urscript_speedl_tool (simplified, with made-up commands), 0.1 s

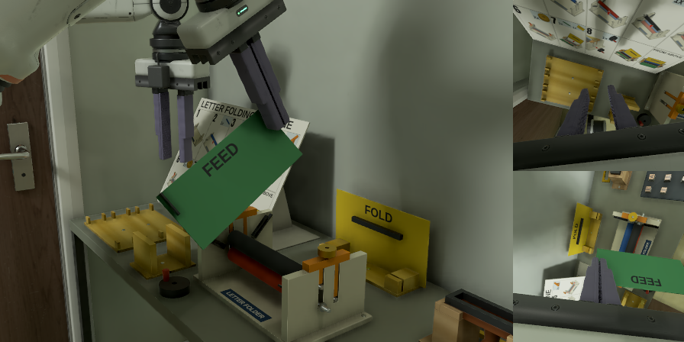R 25 128 730, 38 88 28, -66 47 -59, 1. L -145 237 977, 0 100 0, 86 0 -51, 35. Base. Camera 1140, 0 27 96, 100 0 0

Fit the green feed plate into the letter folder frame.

right: speedl(in_tool([-0.058, 0.046, -0.022, -0.02, 0.01, -0.77]), a=5)
right: rq_move(254)
left: speedl(in_tool([0.000, 0.000, 0.000, 0.00, 0.00, 0.00]), a=5)
left: rq_move(185)
set_base([0.000, 0.000, 0.00])
